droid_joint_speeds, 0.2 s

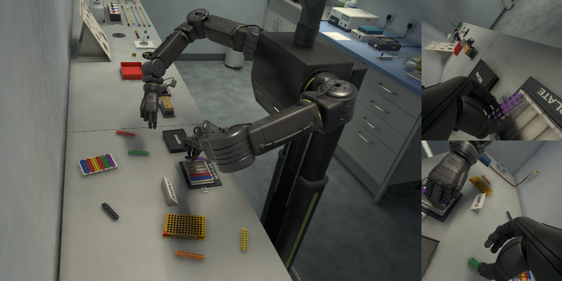R joints 91 74 -116 111 112 -37 -52, 429 -261 127, 0 0 -100, 35 94 0, 23, tips 13 22 104, 20 57 106, 5 57 105, -8 34 56, -18 33 50. L joints 76 8 -120 108 37 -33 30, 311 -127 46, 14 -3 -99, 9 100 -1, 12, tips 11 -27 104, 20 -52 105, 5 -52 105, -8 -35 47, -18 -35 43. Torso joints 831. Base. Camera 709 784 810, -37 -74 -56, -92 37 12

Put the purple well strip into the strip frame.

[0.00, 0.00, 0.00, 0.00, 0.00, 0.00, 0.00, 0.71, 0.000, 0.000, 0.000, 0.000, 0.000, 0.000, 0.000, 0.000, 0.000, 0.000, 0.000, 0.000, 0.000, 0.000, 0.000, -0.06, -0.01, -0.02, -0.07, -0.04, 0.03, -0.02, 1.00, 0.000, 0.000, 0.000, 0.000, 0.000, 0.000, 0.000, 0.000, 0.000, 0.000, 0.000, 0.000, 0.000, 0.000, 0.000, 0.000, 0.000, 0.000, 0.00]
